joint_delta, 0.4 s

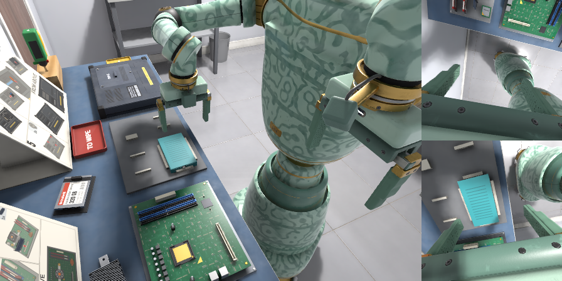R joints 89 24 -79 111 -141 124 132, 428 -59 123, 1 0 -100, -100 -1 -1, 110. L joints 22 134 4 129 162 -91 57, 324 340 304, 0 0 -100, 0 -100 0, 110. Torso joints 280. Base. Camera 602 496 588, -30 -67 -68, -92 40 2

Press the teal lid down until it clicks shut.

R508500506510511513504500 L501500500501500500500500 B500500500
